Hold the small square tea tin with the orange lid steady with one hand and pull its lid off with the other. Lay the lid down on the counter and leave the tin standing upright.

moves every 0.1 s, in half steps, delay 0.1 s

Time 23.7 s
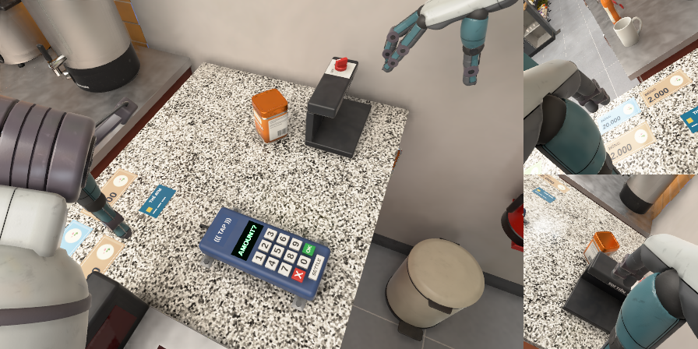C553 R573595380500600500410499544119t521486652i530630654m506630655e698556319 L424604315500600500590500456119t522514652i530370654m506370654e441591195

hold
R488504507e494508519 L506500515
R469508514e484522549 L517500539
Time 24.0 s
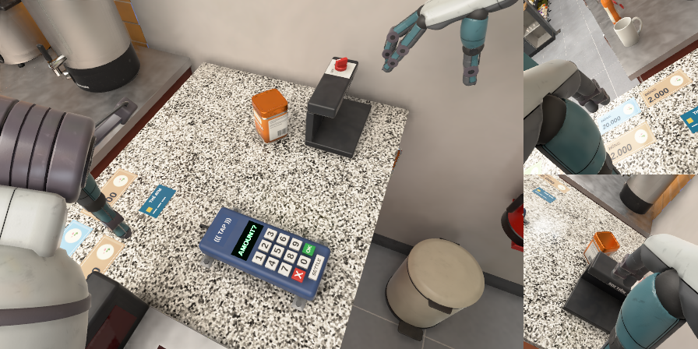C553 R573595380499600500410499545119t521486652i530630654m506630655e697557320 L425604315500600500590500456119t522514652i530370654m506370654e441591196

R448516526497504499500e468516568 L530502568
R434522534497508499500e454492565 L538506590502502499500
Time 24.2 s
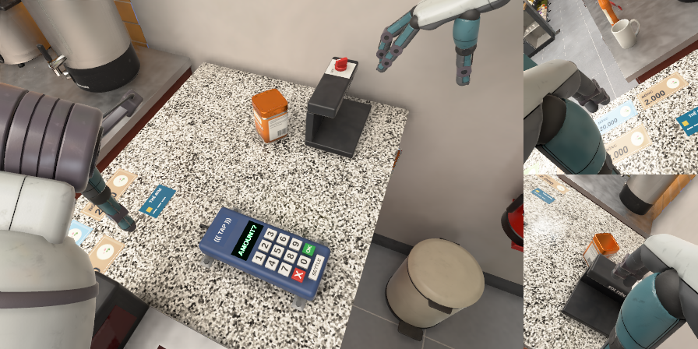C553 R568596382500600500411500545119t521486652i530630654m506630655e695559327 L427604321500600500590499456119t522514652i530370654m506370654e442590202

R422524538498514501500t500503501i500497501m500496500e442470556 L546508598507506497500t500497501i500503501m500504500
R417520534499518503500t500505501i500495501m500495500e436462552 L547510596517512494500t500496501i500505501m500505500
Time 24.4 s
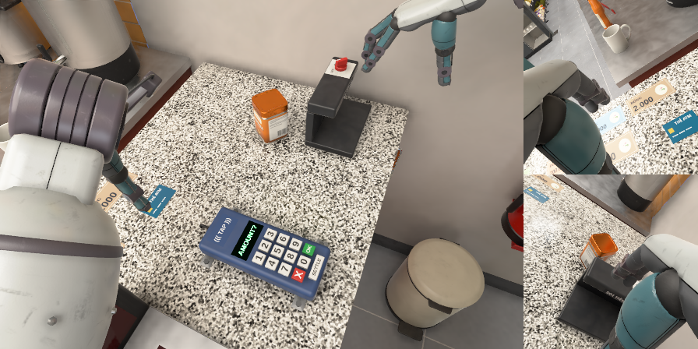C553 R560599386500600499413501549119t521487652i530629654m506630654e689556333 L432605332502600501589499454119t522513652i530371654m506370654e445590210

R414518533497520503500m500495500e431462550 L548512593524518489500t500496501m500505500
R415518534497522503500t500504501i500497500m500496500 L547516596529522485500t500496501i500505500m500505500
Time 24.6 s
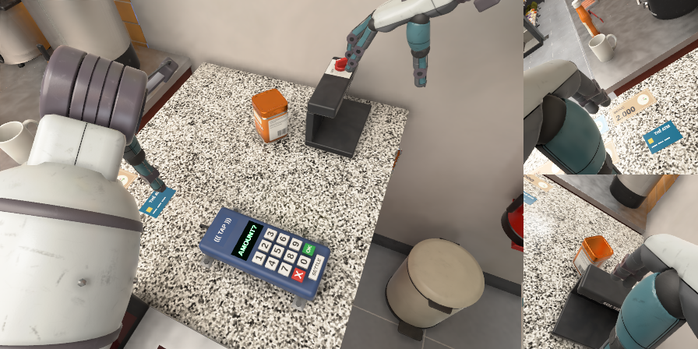C553 R552600389500600497416501555114t521491653i530625655m506626654e681552338 L437606341505600508586500449114t522510653i530375655m506374654e446593215

R414520537498522505500t500508502i500496501 L550522599528522483500i500501500m500501500
R414520537500522504500t500501500i500499500 L550524599527522481500t500487502i500507501m500504500e514552544
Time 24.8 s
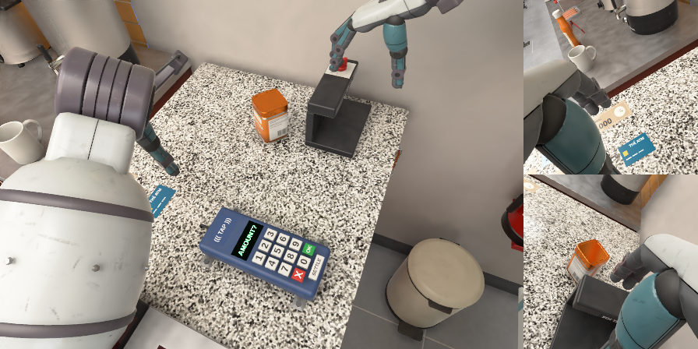C553 R543602392499600496421501561110t521493654i530623655m506624654e674548343 L442608351512598516582500443111t522508653i530378655m506377654e448598220

R415520534500520504500 L555524595526524479500t500499500i500501500m500502500e517552545
R415518534498520505500 L554528593528524479500t500498500i500502500e518560542
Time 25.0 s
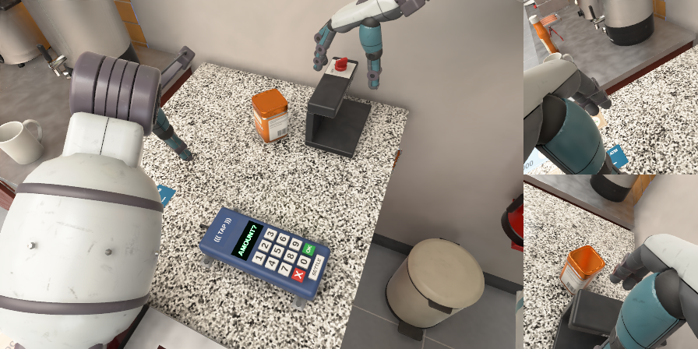C553 R534604396498600495426501567108t522494654i530622655m506623654e665545348 L448610362520595523577499436101t522501655i530381655m506378654e450603225

R415520534498520505500e413462531 L554532591528522477500t500489501i500508501m500505500e523566545
R413522535498522505500 L556536592525522476500t500502499i500499499m500501500e529568549
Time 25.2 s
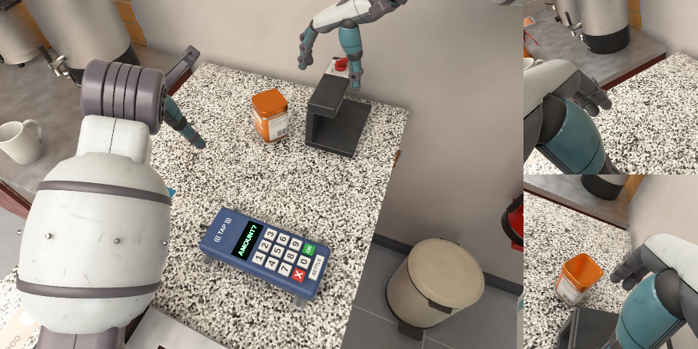C553 R526606399496600494430501572110t522493653i530623655m506623654e656542351 L454613371529591529572499430101t522502654i530382655m506379654e452609230

R414522533500522504500 L557538589525522476500i500497499m500499500e527550543
R414522533500522506500 L559542587523522476500e522520536
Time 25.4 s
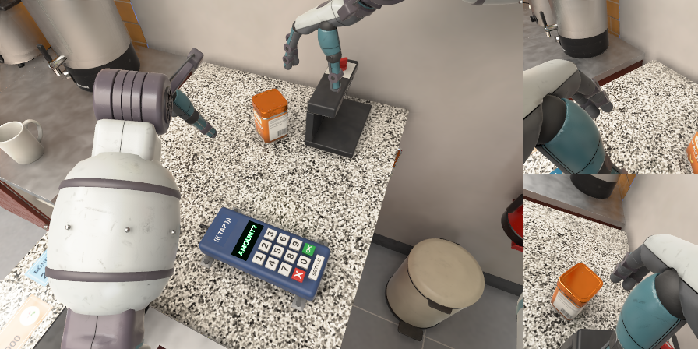C553 R517608403495600494436502577110t522493653i530623655m506623654e646537353 L460616380539586533566499425101t522502654i530381655m506380654e455614235

R419524529500520506500 L558544579522522474500t500503499i500498500e517504528
R426528526500520506500 L555544573522522473500e520504529
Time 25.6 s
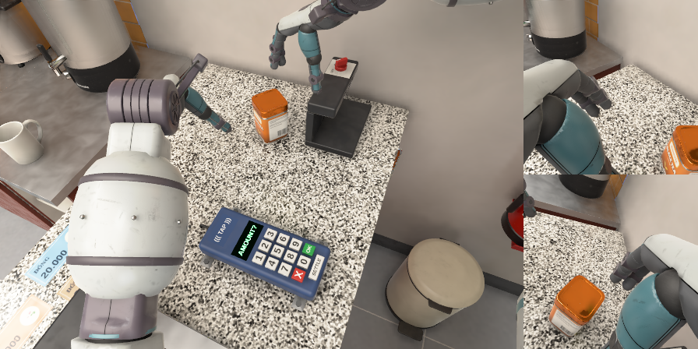C553 R508611405493600494442501581110t522493653i530623655m506623654e637534355 L467620389549580535560499420106t522505653i530379654m506379654e457614238

R438530522500520504500 L546546560520522473500e521516526
R449532517500522504500e433486508 L539542547519522471500e521526528
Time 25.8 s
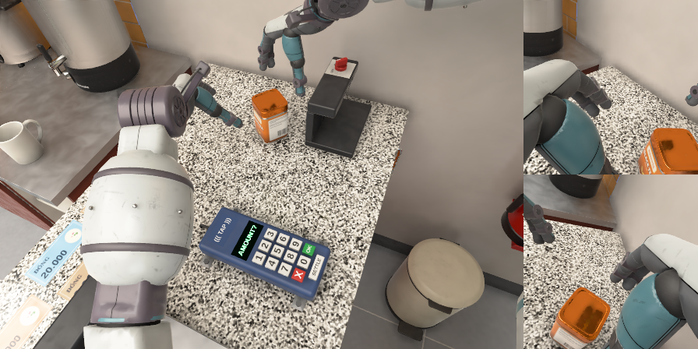C553 R502614408491599494447501585110t522493653i530623655m506623654e628532356 L472624395559573536553499415106t522505653i530379655m506379654e460615242

R466532511500518504500e458504514 L530536534516518475500e519532523
R483528506500516504500e480514516 L524530523513516478500e518530519
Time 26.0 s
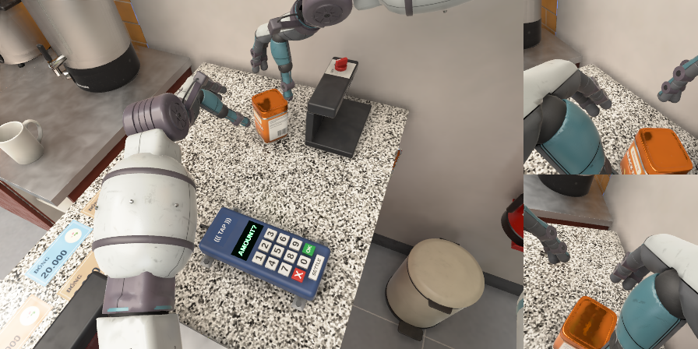C553 R497617409490599494453501588110t522493653i530623655m506623654e623532357 L476628399568565535547500411106t522505653i530379655m506379654e462618244

R495518504500510504500e493510511 L516518513509510484500e511520513
Re498504505
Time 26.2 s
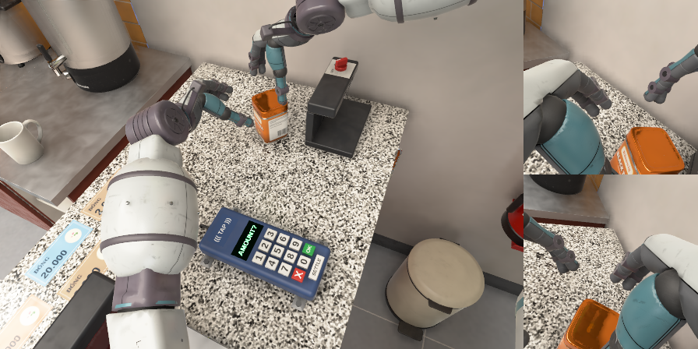C553 R497619410488599494457500590110t522493653i530623655m506623654e622533358 L478630401573560534542500409106t522505653i530379655m506379654e463620246

R499500498
hold
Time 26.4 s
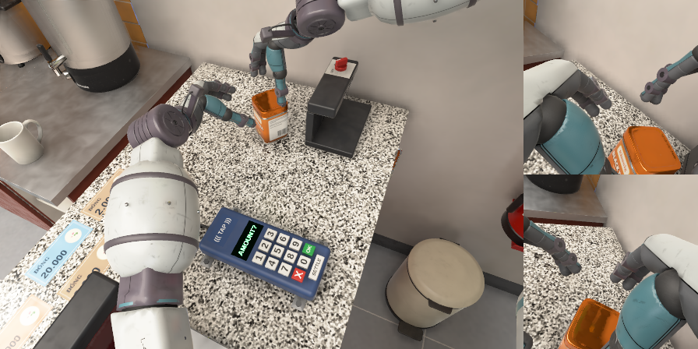C553 R497619409487599494457500590110t522493653i530623655m506623654e622533358 L478630401573558534542500409106t522505653i530379655m506379654e463620246

hold
L515518505e498498501
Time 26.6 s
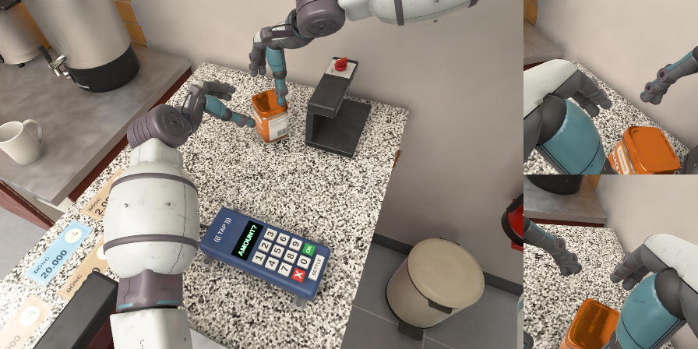C553 R497619409487599494457500590110t522493653i530623655m506623654e622533358 L478630401573558535543500410106t522505653i530379655m506379654e463620246

L530532510e498494501
L544544515e501488504
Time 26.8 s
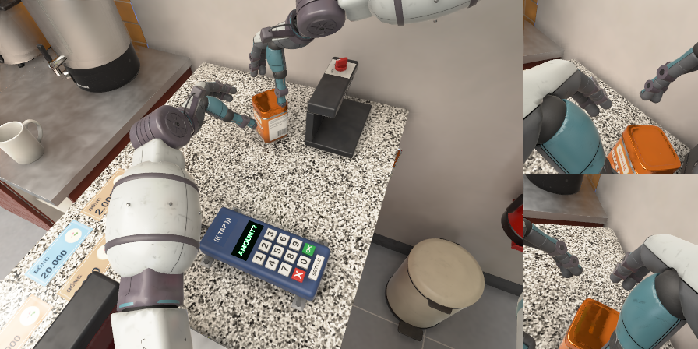C553 R497619409487599494457500590110t522493653i530623655m506623654e622533358 L481633402573559534542500409106t522505653i530379655m506379654e463620246

R501502502 L548548518e505482507
R498522505 L548550520e509484512
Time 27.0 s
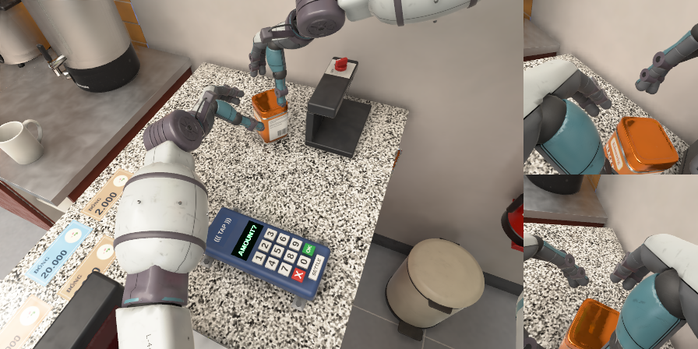C553 R496619409487599494457500590110t522493653i530623655m506623654e622533358 L486637404573558534543500409106t522505653i530379655m506379654e464618247

R497544510 L544546520e512498515
R495558508 L537540518e512508515
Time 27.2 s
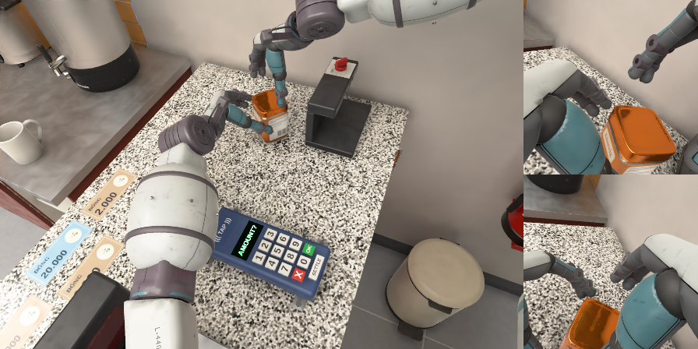C553 R496623410487599494457500590110t522493653i530623655m506623654e620534360 L490642405573558535543500410106t522505653i530379655m506379654e465617248

R496554506t500502500i500499500m500498500 L532536516t500497500i500502500m500502500
R500546500t500506500i500495500m500495500 L526528512t500493500i500505500m500505500
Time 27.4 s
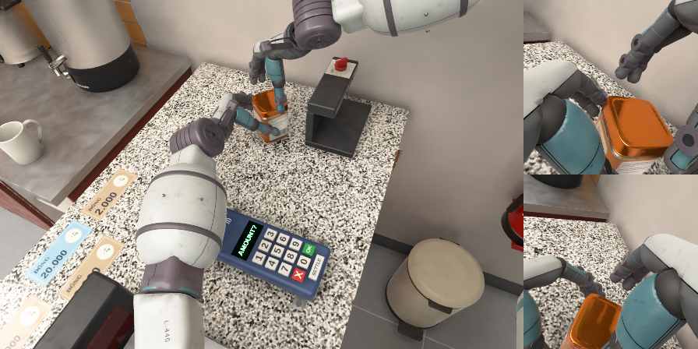C553 R496629411488599494457500590109t522493653i530623655m506623654e619536361 L493646407574558534543500409105t522504653i530379655m506379654e466619250

R502534499t500509500i500492500m500492500 L521520509t500491500i500508500m500509500
R502518499t500510500i500490500m500490500 L513512506t500490500i500510500m500510500
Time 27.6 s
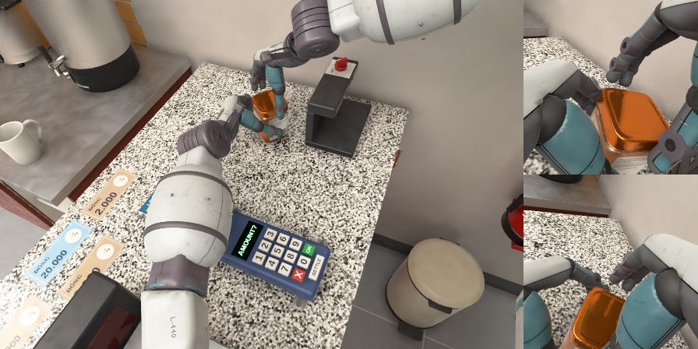C553 R496633411487599494457500590099t522498653i530618655m506619654e618537362 L496648408573558535543500410094t522499653i530384655m506383654e467620251

R500506500t500511500i500490500m500489500 Lt500489500i500510500m500511500
Rt500502500i500490500m500489500 L500500500t499489500i500511500m500511500
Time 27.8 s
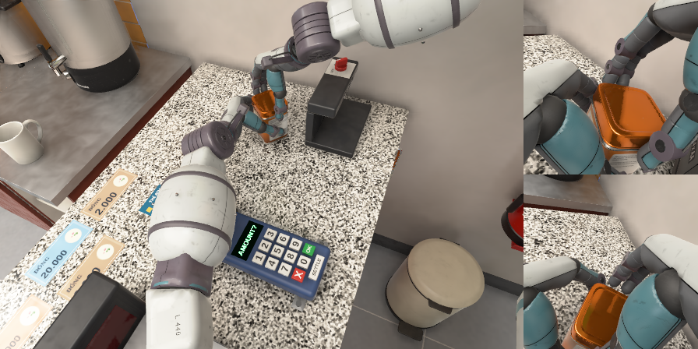C553 R496634411487599494457500590088t522503653i530611655m506612654e618537362 L496649409573559535543500410082t522493653i530391655m506390654e467620251

Rt500498500i500496500m500495500 Lt499495500i500505500m500505500
R498500501i500496500m500495500 Lt500496500i500499500m499500500
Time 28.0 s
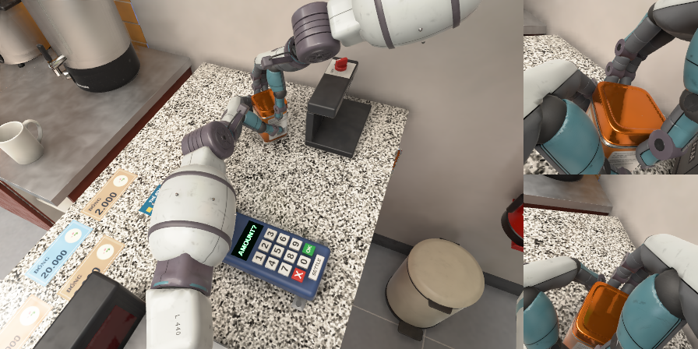C553 R496634411487599494457500590083t522503653i530606655m506606654e618537362 L496649409573559535543500410072t521487653i530395655m506395655e467620251

Ri500496500m500495500 Lt500501500i500501500m500501500
Lt501483499i500511499m500506499
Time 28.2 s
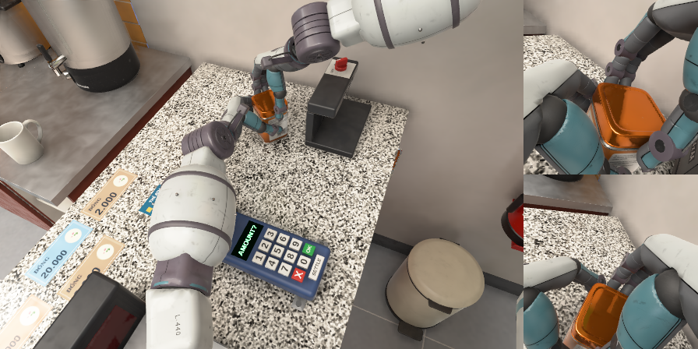C553 R496634411487599494457500590082t522501653i530605655m506604654e618537362 L496649409573559534543500410073t521487653i530394655m506394654e467620251

Ri500496500m500495500 Lt502466494i500524497m501513498
Ri500495500m500495500 Lt504453489i500531495m500516497
Rm499500500 Lm500516497
